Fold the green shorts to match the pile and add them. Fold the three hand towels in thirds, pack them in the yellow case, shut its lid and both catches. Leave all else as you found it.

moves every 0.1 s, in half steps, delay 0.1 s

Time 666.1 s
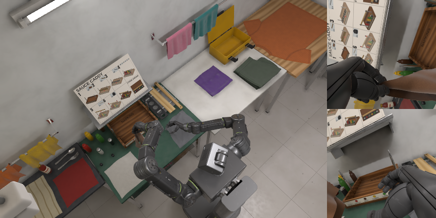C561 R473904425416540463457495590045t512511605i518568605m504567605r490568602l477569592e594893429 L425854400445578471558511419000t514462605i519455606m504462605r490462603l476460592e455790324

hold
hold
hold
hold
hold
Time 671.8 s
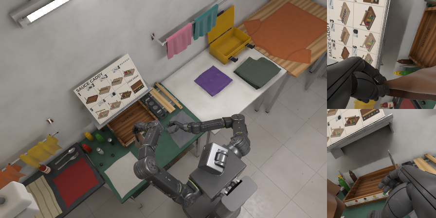C561 R473904425416540463457495590045t512511605i518568605m504567605r490568602l477569592e594893429 L425854400445578471558511419000t514462605i519455606m504462605r490462603l476460592e455790324

R481494499497490501500t500503500r500497500l500497500 L503498497499518502500e478510480
R473492498497486501500t500508499i500496500m500498500 L505498498500524500500e464520471
R471490497497484501500t500501500i500499500m499500500 L503500497500526500500e455530467
R470490499497484501500t500506499i500496499m500498499 L503500497500528500500e454534464
R472490500497484501500t500499500i500499500m500498500 L505500498500528500500
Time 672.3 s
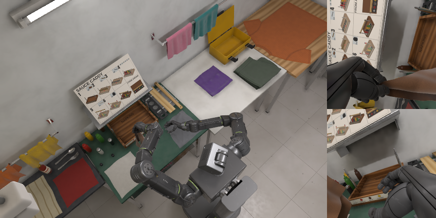C561 R468903424419539456451496587038t513515604i518565605m503566605r490565602l477567592e590891431 L425854400441578479546511412000t514462605i519455606m504462605r490462603l476460592e450792320

R472490500497484501500 L507498498500528500500e461530467
R473490498497486501500 L507498498500528500500e459534469
R472490500497486501500 L505498498500528500500e455542467
R472490500497486501500 L503500497500528500500e459544469
R472490500497484501500 L503500499502528501500
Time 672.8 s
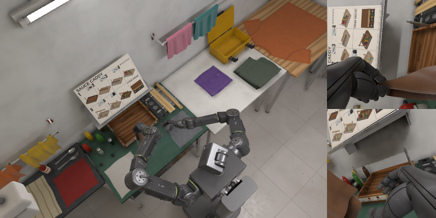C561 R462901424424537446441497581037t512515604i518564605m503564605r490565602l477567592e584885435 L426854401438578491528511405000t514462605i519455606m504462605r490462603l476460592e442799313

R473490498497484503500 L504500500502528501500
R473490498497484503500 L506498500502528501500
R475490499499484502500 L507498498500528500500e481526473
R472490500499486502500 L505498498500528500500e476536473
R472490500497486501500 L505498498500528500500
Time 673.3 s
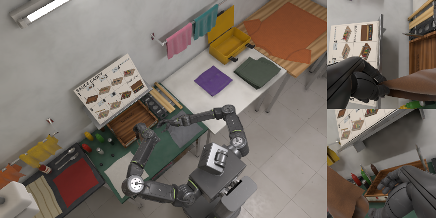C561 R456900424430534437432498574037t512515604i518564605m503564605r490565602l477566592e577877439 L427854401437578504508511401000t514462605i519455606m504462605r490462603l476460592e437805306

R470492499497486501500 L504498500500528500500
R472490500497484501500 L504500500500528500500
R472490500497484501500 L505498498500526500500
R474490500497486501500 L505498498501526498500
R474492500497486501500 L505498498501528498500
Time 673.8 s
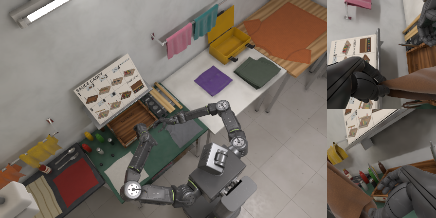C561 R449898424438532428424498565037t512515604i518564605m503564605r490565602l477566592e566864442 L427854402439578517487511402000t514462604i519455606m504462605r490462603l476460592e433811299

R474490500499486502500 L504498500500528500500
R472490500497484501500 L504498500500528500500
R474490500497486501500 L504498500500526500500
R481492499500490500500 L504498500500518500500
hold
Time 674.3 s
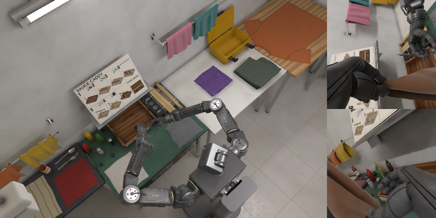C561 R444896424445530422418499557037t512515604i518564605m503564605r490565602l477566592e556856441 L428854402444578528469511406000t514462604i519456606m504462605r490462603l476460592e432813295

L504498500500504500500
hold
hold
hold
hold
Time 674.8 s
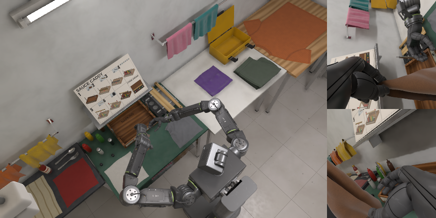C561 R443896424446531422417498556037t512515604i518564605m503564605r490565602l477566592e555855441 L428854403444578529467511406000t514462604i519456606m504462605r490462603l476460592e432814295

hold
hold
hold
hold
hold
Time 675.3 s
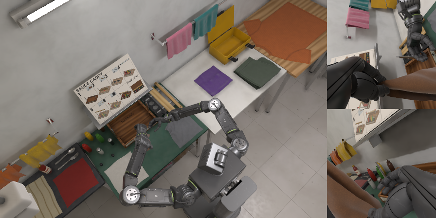C561 R443896424446531422417498556037t512515604i518564605m503564605r490565602l477566592e555855441 L428854403444578529467511406000t514462604i519456606m504462605r490462603l476460592e432814295

hold
hold
hold
hold
hold
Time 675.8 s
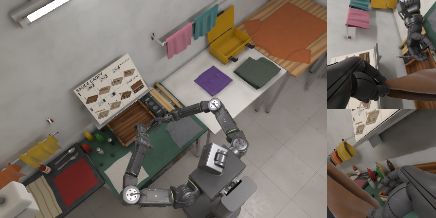C561 R443896424446531422417498556037t512515604i518564605m503564605r490565602l477566592e555855441 L428854403444578529467511406000t514462604i519456606m504462605r490462603l476460592e432814295

hold
hold
hold
hold
hold
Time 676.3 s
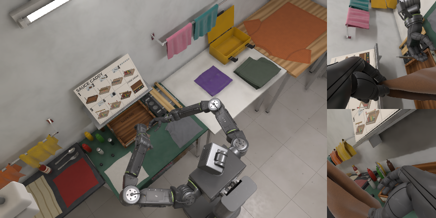C561 R443896424446531422417498556037t512515604i518564605m503564605r490565602l477566592e555855441 L428854403444578529467511406000t514462604i519456606m504462605r490462603l476460592e432814295

hold
hold
hold
hold
hold
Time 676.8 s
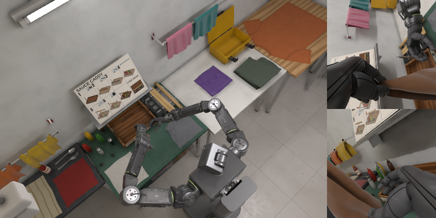C561 R443896424446531422417498556037t512515604i518564605m503564605r490565602l477566592e555855441 L428854403444578529467511406000t514462604i519456606m504462605r490462603l476460592e432814295

hold
hold
hold
hold
hold
hold
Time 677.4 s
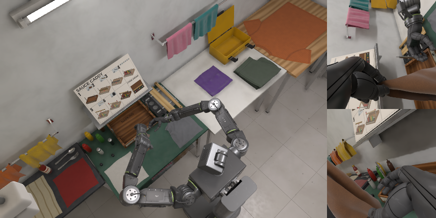C561 R443896424446531422417498556037t512515604i518564605m503564605r490565602l477566592e555855441 L428854403444578529467511406000t514462604i519456606m504462605r490462603l476460592e432814295

hold
hold
hold
hold
hold
R497502490
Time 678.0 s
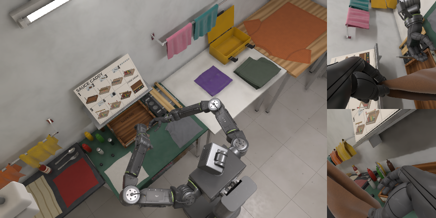C561 R443896424446531422417498556037t512515604i518564605m503564605r490565602l477566592e555855441 L428854403444578529467511406000t514462604i519456606m504462605r490462603l476460592e432814295

R490506483
R484508476
R481508473
R481510473
R481510473
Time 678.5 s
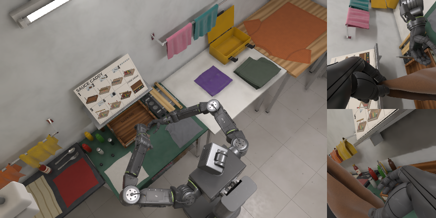C561 R440898419446531422417499556037t512515604i518564605m503564605r490565602l477566592e552858439 L428854403444578529467511406000t514462604i519456606m504462605r490462603l476460592e432814295

R484508474
R486508475
R488508476
R488506476
R489506478
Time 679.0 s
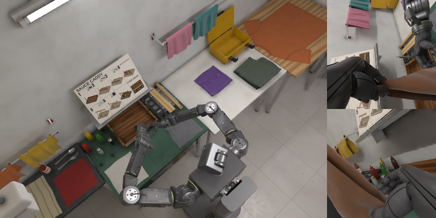C561 R437900415446531422417498556037t512515604i518564605m503564605r490565602l477566592e549861438 L428854403444578529467511406000t514462604i519456606m504462605r490462603l476460592e432814295

R489506478
R493504484
R497502490
R501500496
hold
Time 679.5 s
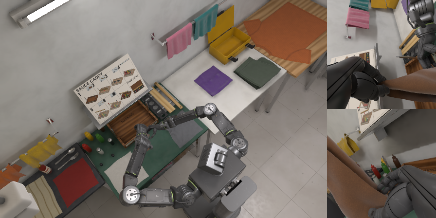C561 R434901412446531422417498556037t512515604i518564605m503564605r490565602l477566592e547863436 L428854402444578529467511406000t514462604i519456606m504462605r490462603l476460592e432814295

hold
hold
hold
R504498501
hold
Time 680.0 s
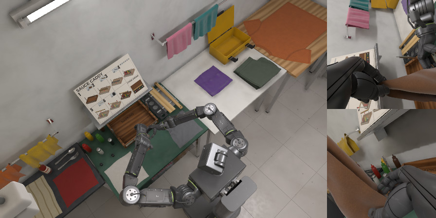C561 R434901412446531422417498556037t512515604i518564605m503564605r490565602l477566592e547863436 L428854403444578529467511406000t514462604i519456606m504462605r490462603l476460592e432814295

hold
hold
hold
hold
hold
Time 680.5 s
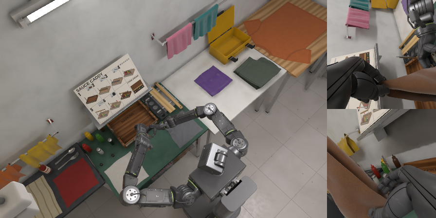C561 R435901412446531422417498556037t512515604i518564605m503564605r490565602l477566592e547863436 L428854403444578529467511406000t514462604i519456606m504462605r490462603l476460592e432814295

hold
hold
hold
hold
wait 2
Rt500504500i500495500m500495500r500495500l500495500
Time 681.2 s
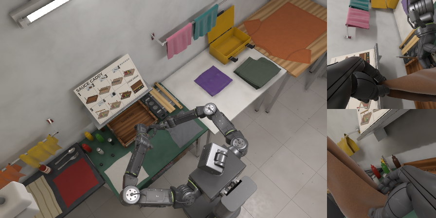C561 R435901412446531422417498556037t512515604i518564605m503564605r490565602l477566592e547863436 L428854403444578529467511406000t514462604i519456606m504462605r490462603l476460592e432814295

hold
Rt500504500i500494500m500495500r500495500l500495500
Rt500504500i500494500m500495500r500495500l500495500
Ri500494500m500495500r500495500l500495500
Rt500503500i500494500m500495500r500495500l500495500
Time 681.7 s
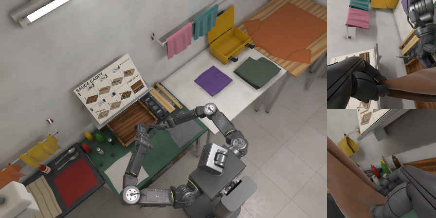C561 R435901412446531422417498556024t513520604i518556606m503557605r490558602l477559592e547863436 L428854403444578529467511406000t514462604i519456606m504462605r490462603l476460592e432814295

Rt500504500i500494500m500495500r500495500l500495500
Rt500504500i500494500m500495500r500495500l500495500
Rt500504500i500494500m500495500r500495500l500494500
Rt500504500i500494500m500495500r500495500l500494500
Rt500504500i500493499m500495500r500495500l500494500
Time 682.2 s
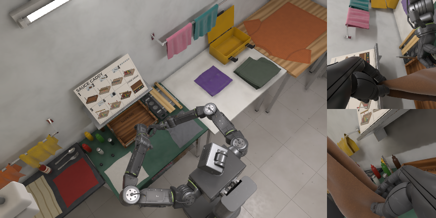C561 R435901412446531422417498556011t513525604i518547606m503549605r490550602l476551592e547863436 L428854403444578529467511406000t514462604i519456606m504462605r490462603l476460592e432814295

Rt500504500i500493499m500495500r500495500l501494500
Rt500505500i500494499m500495500r500495500l501494500
Rt500505500i500496499m500495500r500495500l500494500
Rt500505500m500495500r500495500
Rt500507499m500495499r500495500
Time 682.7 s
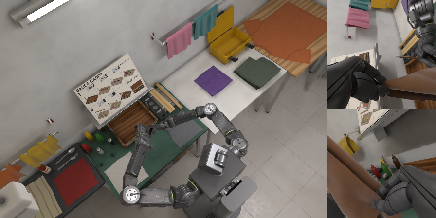C561 R435901412446531422417498556000t513529605i518540605m503542606r490542603l476542592e547863436 L428854403444578529467511406000t514462604i519456606m504462605r490462603l476460592e432814295

Rt500507499m500496499
Rt501510497i499494498m500497498
Rt501517494i498490496m501495497
Rt502522491i498488494m501493496
Rm501494497
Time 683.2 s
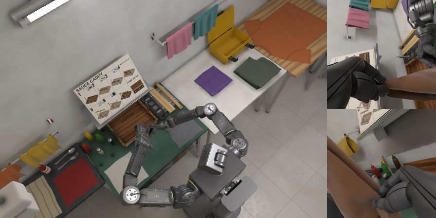C561 R435901412446531422417498556000t513531605i517541605m503540606r490538602l476540592e547863436 L428854403444578529467511406000t514462604i519456606m504462605r490462603l476460592e432814295

hold
hold
hold
hold
hold
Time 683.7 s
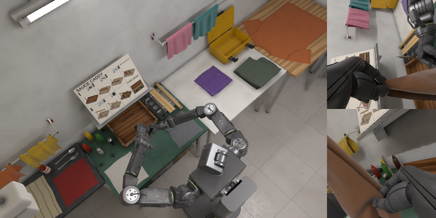C561 R435901412446531422417498556000t512532605i515542605m504540606r490538602l476540592e547863436 L428854403444578529467511406000t514462604i519456606m504462605r490462603l476460592e432814295

hold
hold
hold
hold
hold
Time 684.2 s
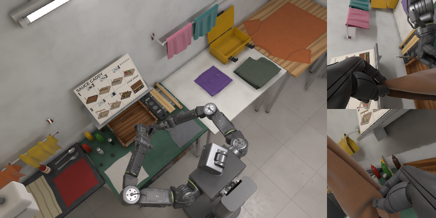C561 R435901412446531422417498556000t512532605i515542605m504540606r490538602l476540592e547863436 L428854403444578529467511406000t514462604i519456606m504462605r490462603l476460592e432814295

hold
hold
hold
hold
hold
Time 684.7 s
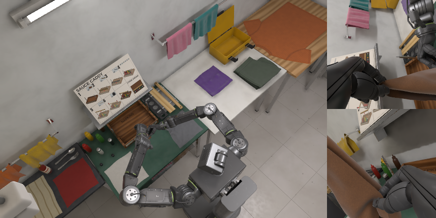C561 R435901412446531422417498556000t512532605i515542605m504540606r490538602l476540592e547863436 L428854403444578529467511406000t514462604i519456606m504462605r490462603l476460592e432814295

hold
hold
R514492508506504496500 L497504497502494494500
R524486516514510493500 L491508494504486491500
R532480521521514491500 L487512490503480486500
R534478522523516490500 L487512490503478486500
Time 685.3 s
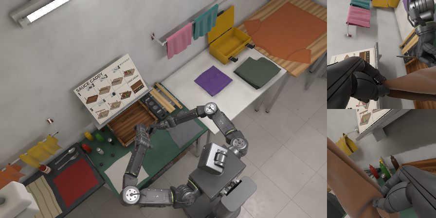C561 R436900414444535425419498559000t512532605i515542605m504540606r490538602l476540592e551862438 L427855402445579527472513405000t514462604i519456606m504462605r490462603l476460592e431815295

R534478522524514488500 L487512490504478484500
R532478523522514487500 L486512492504478484500
R532478523522514487500 L484512492504478484500e499502504
R530480523522516487500 L484514492501478486500
R525480518524514488500 L486514492504478484500
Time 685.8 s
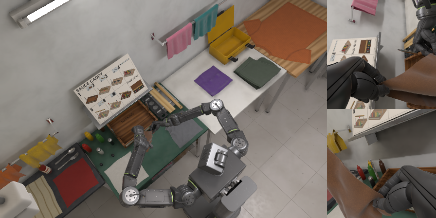C561 R442897419441550437425495566000t512532605i515542605m504540606r490538602l476540592e558859441 L424857400450584522487518402000t514462604i519455606m504462605r490462603l476460592e430816294

R517480516524514488500 L489516496506480485500
R512480513527512487500 L488516497510480487500
R508482512526512484500 L486518497510480487500
R507480509526512484500 L486518497510480487500
R507480509526512484500 L486518497510480487500
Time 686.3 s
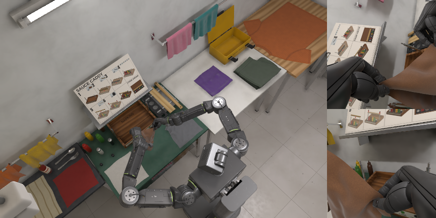C561 R445893423441567455432488572000t512532605i515542605m504540606r490538602l476540592e559852442 L420862399457588519505523403000t514462605i519455606m504462605r490462603l476460592e429819294

R509482510527512485500 L488518497510480487500
R509482510527512485500 L488518497510480487500
R509482510527512487500 L488518497510480487500
R507482509525512486500e481458493 L488518497510480485500
R506480511525512486500e478460491 L489516496510480485500
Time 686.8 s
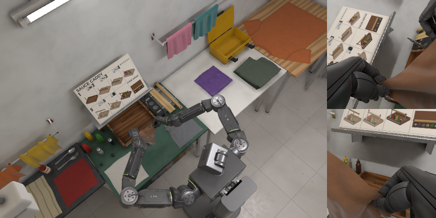C561 R447890426445580474437481575000t512532605i515542605m504540606r490538602l476540592e557845442 L417866399464591519522528407000t514462605i519455606m504462605r490462603l476460592e428823294

R507482509526512484500e478458489 L488516497510480487500
R505478509528510483500 L488518497511480487500e495510507
R502480505528510483500 L489522500513482490500
R498476506528508483500 L490522503512482492500
R499478504528508483500 L490524503514482493500
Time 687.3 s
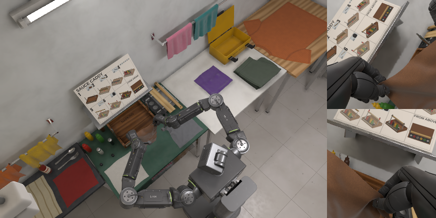C561 R448887429452588492440474576000t512532605i515542605m504540606r490538602l476540592e553838440 L415869399469593522536532413000t514462604i519455606m504463605r490462603l476460592e427825294

R498476506528508483500 L490522503514482493500
R499476504528508483500 L490522503514482491500
R498476506528508483500 L490522503514482493500
R499478504528508483500 L488522504514482493500
R497478503528508483500 L488522504514482493500
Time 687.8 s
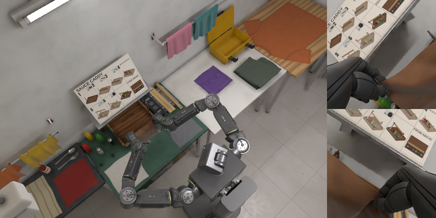C561 R447882431463592513441466573000t512532605i515542605m504540606r490538602l476540592e546832435 L412875400472592527549538422000t514462604i519455606m504463605r490462603l476460592e426829295

R499478504527508485500 L490522503514482493500
R499484504520506488500 L495514502
L500506500505492498500
L503500499503498499500
R504498500 L504498500
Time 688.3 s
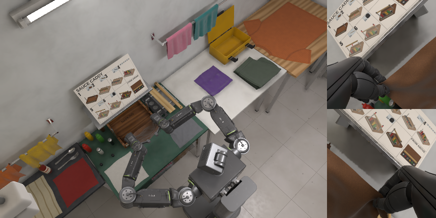C561 R446879432473592530440460570000t512532605i515541605m504540606r490538602l476540592e540828431 L410879400473591531559541431000t514462604i519455606m504463605r490462603l476460592e425833296

hold
hold
hold
hold
L504498501
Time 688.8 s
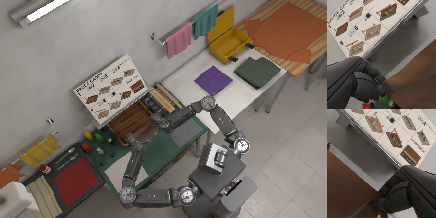C561 R446879432474592530440460570000t512532605i515541605m504540606r490538602l476540592e540828431 L410879400473591531559541431000t514462604i519455606m504463605r490462603l476460592e425833296

hold
hold
hold
hold
hold
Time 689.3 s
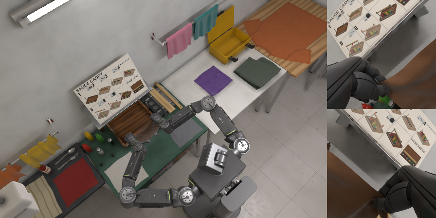C561 R446879432474592530440460570000t512532605i515541605m504540606r490538602l476540592e540828431 L410879401473591531559541431000t514462604i519455606m504463605r490462603l476460592e425833297

hold
R490516515505500504500 L490514515505500504500
R474534533510500508500e479528494 L476532533508500507500
R462548547513500511500 L464548548512500509500
R461550549515500512500 L461550549513500511500e496536548
R473546535 L473546536e498530538
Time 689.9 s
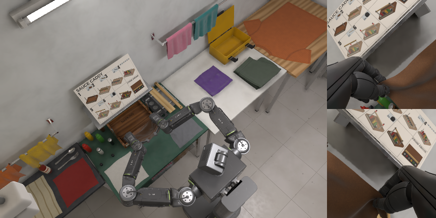C561 R443883436471590534442455568000t512532605i515541605m504540606r490538602l476540592e538831430 L406883405471589534558545432000t514462604i519455606m504463605r490462603l476460592e424836300

R489540517 L489540517e499524525
R499534504 L500534504
R505532498 L505532498
R513536488 L514536486
R522540477498500499500 L522538477499500497500
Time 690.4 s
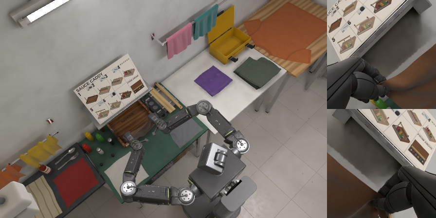C561 R439892441468587537444451566000t512532605i515541605m504540606r490538602l476540592e535838429 L402892409467587538556550434000t514462604i519455606m504463605r490462603l476460592e424841305

R530542467496500499500 L530540467
R534540462495500496500e503514503 L533540461497500497500
R537540461e503516503 L535542460497500497500
R534540462495500496500e498512499 L534542462495500496500
R534542462 L536542463495500496500e500512489
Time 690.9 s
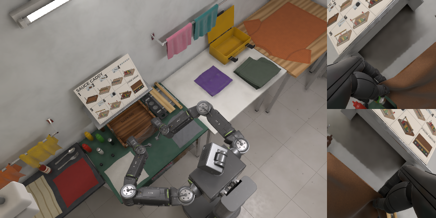C561 R445901434469588536443453567000t512532605i515541605m504540606r490538602l476540592e535842431 L408901402469588537557548433000t514462604i519455606m504463605r490462603l476460592e424847300

R534542462495500496500 L534542462494500498500
R534542462 L534542462494500498500
R534542462495500496500 L534544462495500496500
R534542462 L534542462
R535542460495500496500 L534542462497500497500
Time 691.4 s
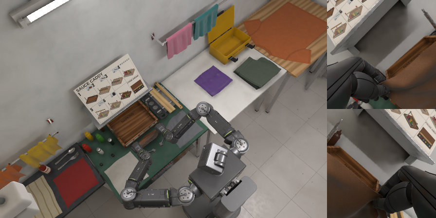C561 R451910426471590533442456568000t512532605i515541605m504540606r490538602l476540592e535846431 L415910395471590534558544432000t514462604i519455606m504463605r490462603l476460592e424850297

R535542460 L534542462495500496500
R534542462495500496500 L534542462495500496500
R534540464495500496500e495522496 L532540463493500495500e502512494
R530538467493500495500e497518497 L530538467493500495500
R530536467492500493500e490512492 L530536469491500494500
